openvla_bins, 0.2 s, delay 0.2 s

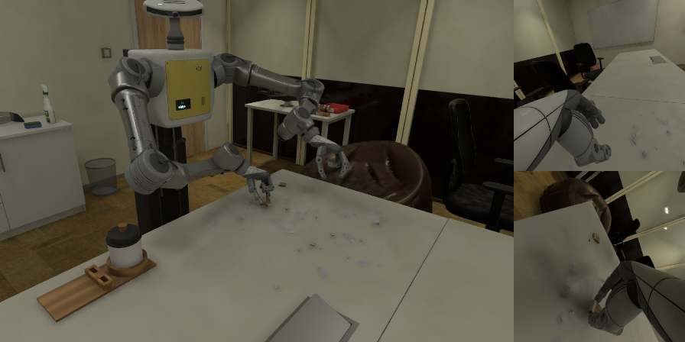R 32 110 1309, 34 94 0, 74 -27 62, 11, tips 15 28 134, 17 64 136, 6 48 78, -11 43 69. L 260 13 1174, 3 100 -7, -100 4 6, 38, tips 14 -23 134, 26 -78 135, 7 -78 135, -11 -44 71. Base. Camera 1365, 2 -93 -37

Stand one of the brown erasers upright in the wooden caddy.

128 128 128 128 128 128 0 128 128 128 128 128 128 128 128 126 128 129 127 128 128 128 128 128 128 95 128 128 128 128 128 128 128 128 128 128 128 128 128 128 128
